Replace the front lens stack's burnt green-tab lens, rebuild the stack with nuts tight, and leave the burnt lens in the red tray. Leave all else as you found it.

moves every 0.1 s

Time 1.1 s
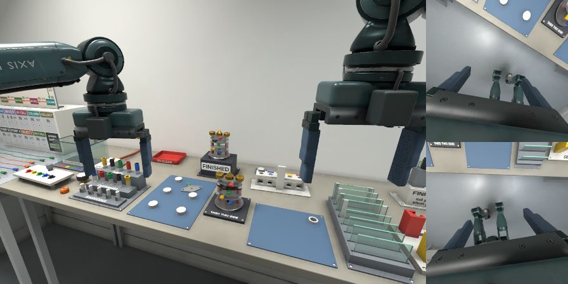C518 R551531314500600501600500494110e605491263 L455545343500600500600500494110e407503287 E504518

hold
R500498500 L500498500
R500492500e500492500 L500492500e500492500
R500485500e500484500 L500485500e500484500
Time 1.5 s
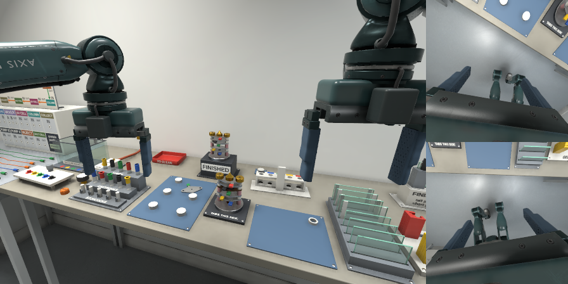C518 R551530314500600501600500494110e605492263 L455545343500600499600500494110e407503287 E504518

R500478500e500479500 L500478500e500479500
R500474500e499478500 L500474500e501478500
R500474500e499477500 L500473500e501477500
R500477500e500478500 L500477500e500478500
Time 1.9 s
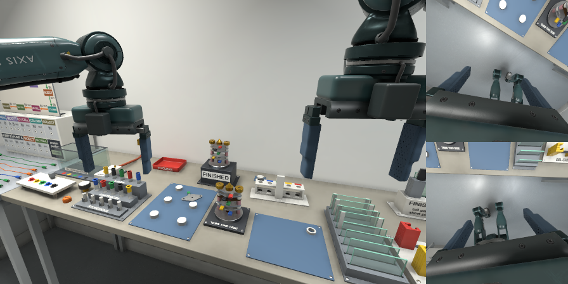C518 R551529314500600501600500494110e604492263 L455544343500600500600500494110e407503287 E504518

R500478500e500478500 L500479500e500478500
R500479500e500479500 L500480500e500478500
R500480500e500479500 L500479500e500479500
R500480500e500479500 L500480500e500479500
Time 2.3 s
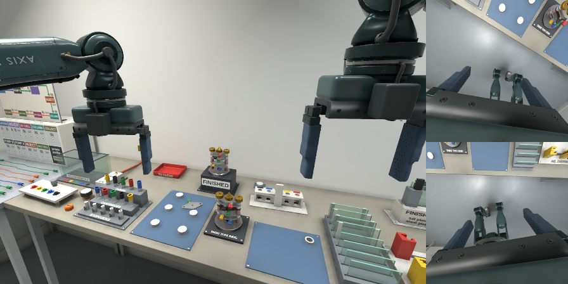C518 R551529314500600501600500494110e604492263 L455544343500600500600500494110e407503287 E504518

R500479500e500479500 L500480500e500479500
R500480500e501479500 L500480500e500479500
R500485500e502480500 L500484500e498481500
R500493500e502488500 L500492500e498488500
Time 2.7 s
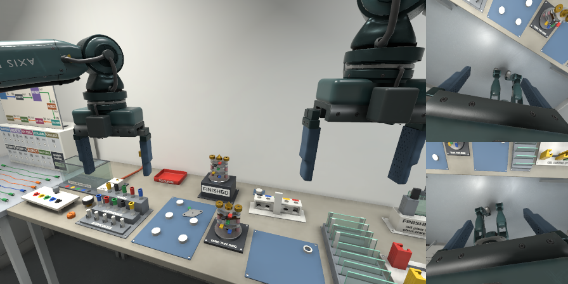C518 R551530314500600501600500494110e605492263 L455545343500600500600500494110e407503287 E504518

hold
hold
hold
hold
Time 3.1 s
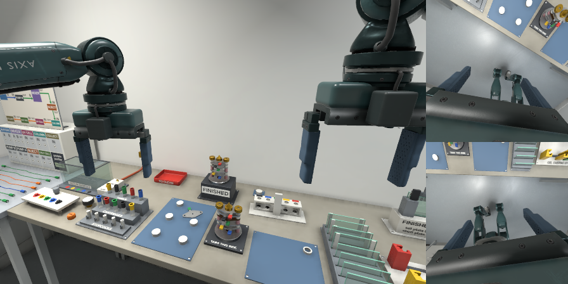C518 R551531314500600501600500494110e605491263 L455545343500600500600500494110e407503287 E504518

hold
B501501499
B502504497
B505507494
B507511490
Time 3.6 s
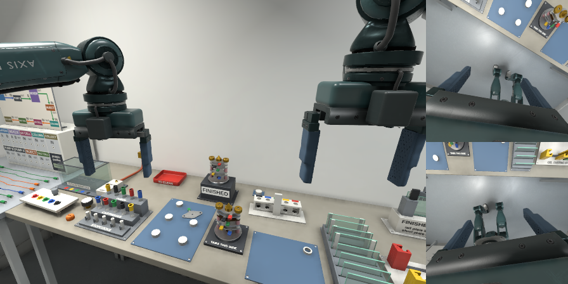C518 R551531314500600501600500494110e605491263 L455545343500600500600500494110e407502287 E504518

B510514487
B512517484
B514520482
B515523479
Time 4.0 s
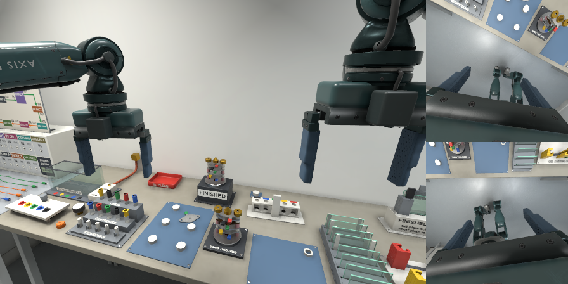C518 R551531314500600501600500494110e605491263 L455545343500600500600500494110e407502287 E504518

B517526477
B520529474
B522531472
B523532470
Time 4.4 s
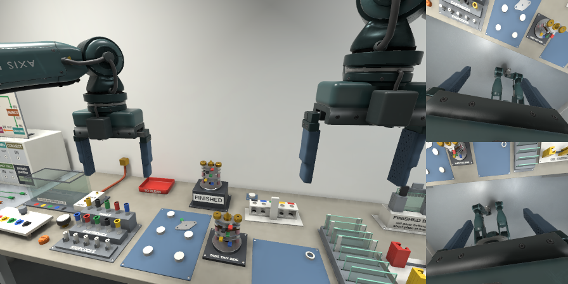C518 R551531314500600501600500494110e605491263 L455545343500600500600500494110e407502287 E504518

B524534469
B525536467
B526537466
B527538465
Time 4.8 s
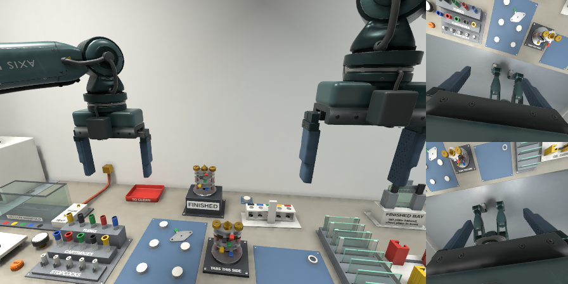C518 R551531314500600501600500494110e605491263 L455545343500600500600500494110e407502287 E504518

B528539464
B528540463
B528540463
B528540464
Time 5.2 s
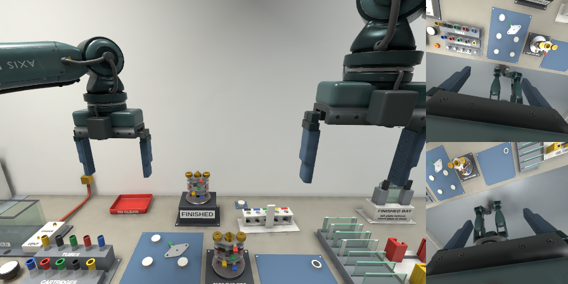C518 R551531314500600501600500494110e605491263 L455545343500600500600500494110e407502287 E504518

B528539465
B527538465
B526537466
B525536467
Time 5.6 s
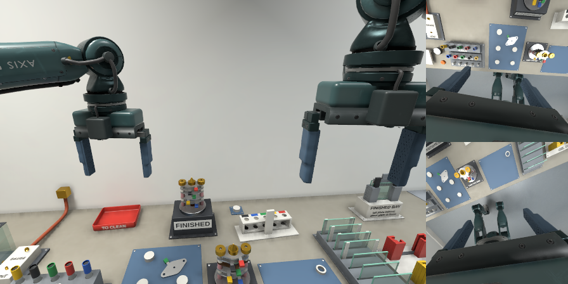C518 R551531314500600501600500494110e605491263 L455545343500600499600500494110e407502287 E504518

B524534469
B523532470
B521530472
B520528474
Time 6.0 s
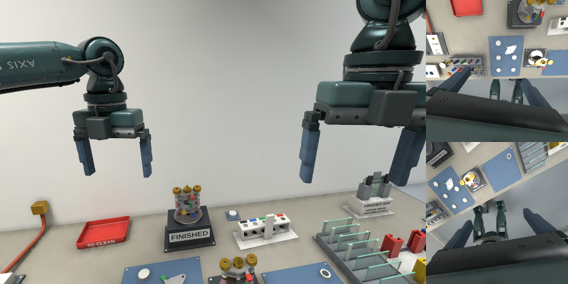C518 R551531314500600501600500494110e605491263 L455545343500600499600500494110e407502287 E504518

B518526477
B516523479
B513520482
B511517484
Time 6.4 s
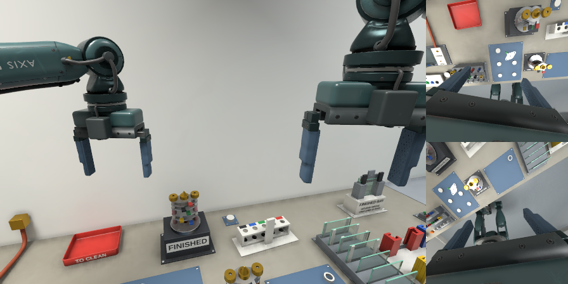C518 R551531314500600501600500494110e605491263 L455545343500600499600500494110e407502287 E504518

B509514488
B507511491
B505507494
B503503496
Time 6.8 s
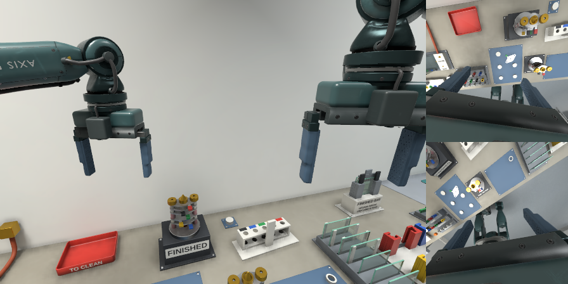C518 R551531314500600501600500494110e605491263 L455545343500600499600500494110e407502287 E504518

hold
hold
hold
hold
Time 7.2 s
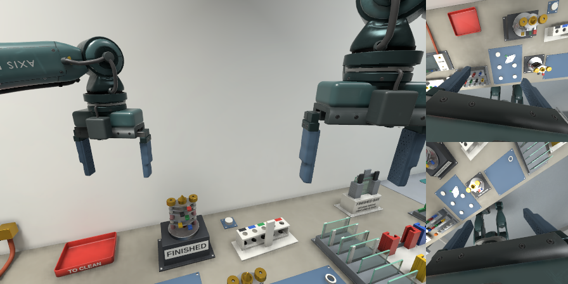C518 R551531314500600501600500494110e605491263 L455545343500600500600500494110e407502287 E504518

hold
hold
E498510
E493533
E487559
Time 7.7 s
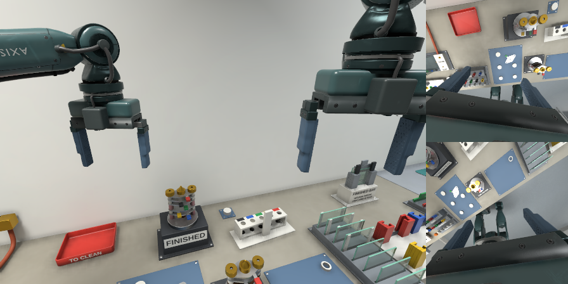C522 R549529315500600501600500495110e604490265 L453544343500600500600500496110e406501286 E503522

E484573
E486564
hold
hold
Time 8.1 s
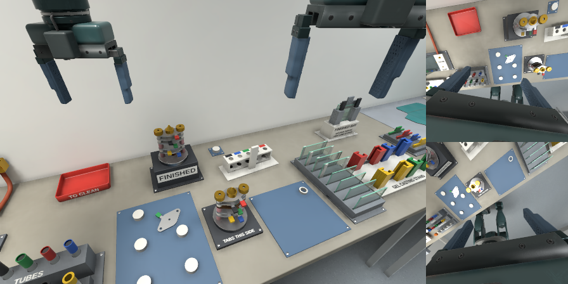C536 R545524319500600501600500501110e602485272 L447539342500600500600500501110e403496283 E500536

hold
hold
hold
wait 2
R494511503500506500460 L503510492500506500460
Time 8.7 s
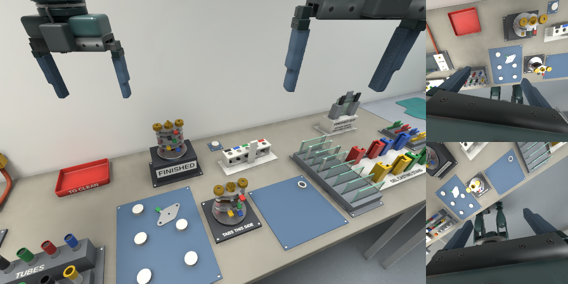C537 R544524319500600501600500500110e602484273 L447539342500600500600500501110e403496283 E500537

R488523507500514500460 L507520483500513500460
R481535511500521500460 L510531474500520500460
R477541513500526500460e482498514 L513538469500524500460
R476546513500528500460e477497516 L515542466500526500460
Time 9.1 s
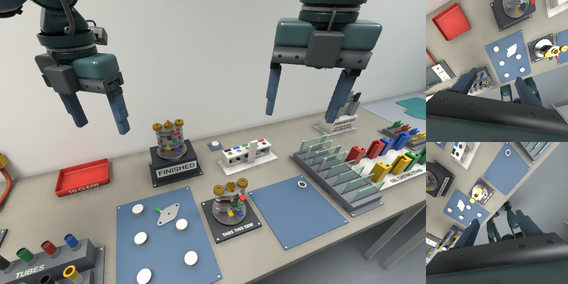C537 R536539324501600501595500468075e597484277 L452553331500600500596500470079e397500281 E500537

R475547513500528500460e475499518 L515542466500527500460
R475546514500528500467e473502521 L514541466499527500462
R475547514500529500500 L514541465499527500500
R475546515500529500500e475514527 L514541466500526500500e496511503
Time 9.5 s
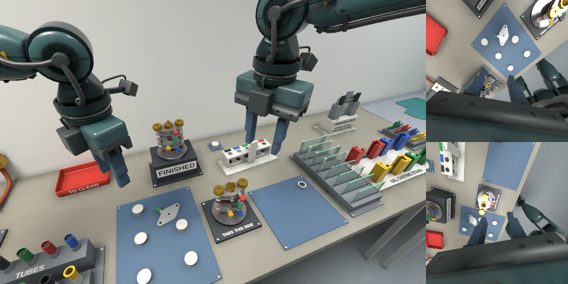C537 R526559330501600500574499433039e586485286 L458570316499600500577500436043e393506281 E500537

R476546514500529500500e476519528 L513538468500524500500e499509505
R479547512500528500500e481522527 L511529476500519500500e501507506
R484545509501526500500e483521522 L507519484500512499500
R490536505501520501500e492518516 L503509492500506499500
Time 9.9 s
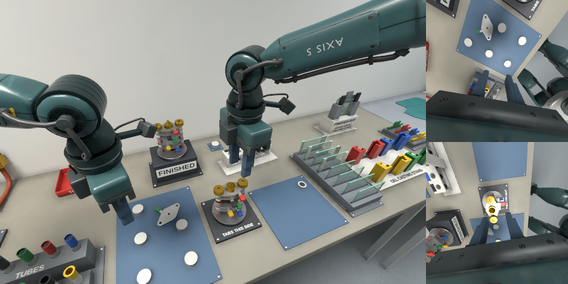C537 R518578335501600500543499410038e577494297 L462581307500600500559500419036e393509283 E500537

R496523502501513501500e500515511
R499511500500507501500
hold
L500500501
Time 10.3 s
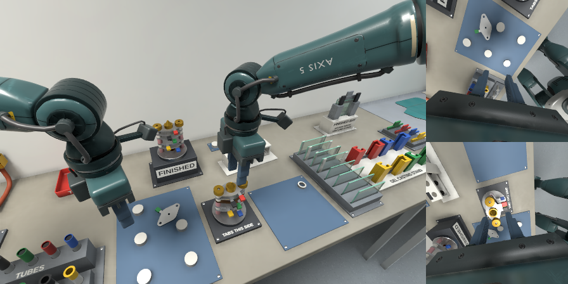C537 R517583335500600500534500406038e576498300 L462582307500600500559500419036e393510283 E500537

hold
hold
L500500500
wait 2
R496506505
R492513509
